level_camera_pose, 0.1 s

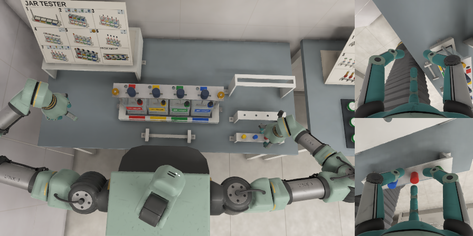R 432 1207 207, 0 100 -1, 67 0 -74, 46, tips 0 -31 146, 26 15 146, -27 16 147. L -429 982 262, 1 100 0, 4 0 100, 47, tips 0 31 147, 27 -16 147, -27 -16 147. Base. Camera 1283, 0 97 24, 100 0 0
R608802302500600499567500426046t500500500i500500500m500500500 L393745316501600500504500600047t500500500i500500500m500500500 B500500500

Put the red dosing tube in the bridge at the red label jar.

R608802302500600499567500426045t500502500i499499500m502498500 L393745315501600500504500600047
